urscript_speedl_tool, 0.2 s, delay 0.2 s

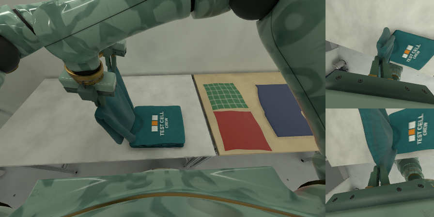R -205 280 223, -25 97 8, 97 24 7, 6. L -217 280 403, -24 96 -15, 97 25 2, 7. Base. Head -3 54. Camera 675, 0 81 58, 100 0 0

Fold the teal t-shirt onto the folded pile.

speedl(in_tool([-0.011, 0.058, 0.058, 0.03, 0.00, 0.00]), a=5) # right
rq_move(245) # right
speedl(in_tool([0.010, 0.057, 0.059, 0.05, 0.01, 0.04]), a=5) # left
rq_move(244) # left
set_base([0.000, 0.000, 0.00])
set_head([0.00, 0.00])
